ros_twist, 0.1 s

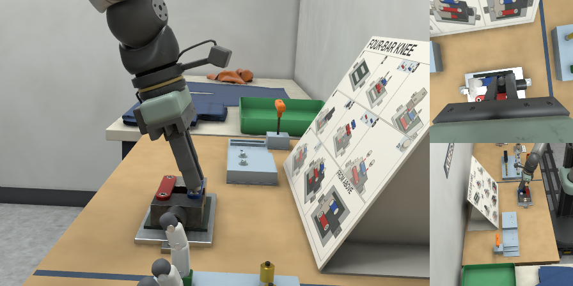R 171 -425 75, -1 -34 -94, -100 4 0, 17. Camera -444 -470 282, 97 3 -25, 4 -100 4

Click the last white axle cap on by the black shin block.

twist: {linear: {x: -0.002, y: -0.005, z: -0.003}, angular: {x: 0.00, y: 0.00, z: 0.00}}
gripper: {position: 0.000}
